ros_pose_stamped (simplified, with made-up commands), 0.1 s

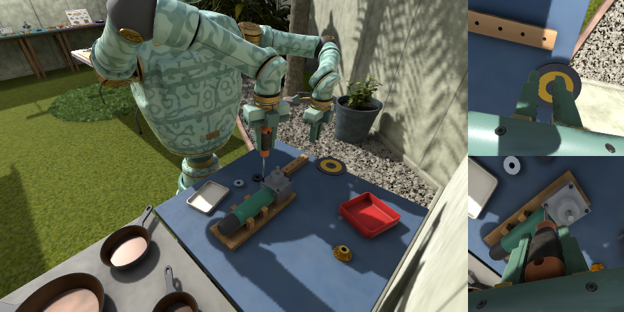R 417 17 209, 0 -1 -100, 31 95 -1, 30. L 394 281 114, 0 -1 -100, -11 99 -1, 17. Base. Camera 839 -375 585, -67 45 -58, 59 81 -5
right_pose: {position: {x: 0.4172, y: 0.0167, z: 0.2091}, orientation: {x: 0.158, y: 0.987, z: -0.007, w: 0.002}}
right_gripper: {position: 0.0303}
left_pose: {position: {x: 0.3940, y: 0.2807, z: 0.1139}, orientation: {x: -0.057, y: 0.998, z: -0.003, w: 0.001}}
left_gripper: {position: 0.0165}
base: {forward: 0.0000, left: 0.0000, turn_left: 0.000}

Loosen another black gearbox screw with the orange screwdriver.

right_pose: {position: {x: 0.4167, y: 0.0163, z: 0.2037}, orientation: {x: 0.102, y: 0.995, z: -0.004, w: 0.005}}
right_gripper: {position: 0.0000}
left_pose: {position: {x: 0.3941, y: 0.2807, z: 0.1138}, orientation: {x: -0.057, y: 0.998, z: -0.003, w: 0.001}}
base: {forward: 0.0000, left: -0.0001, turn_left: 0.000}
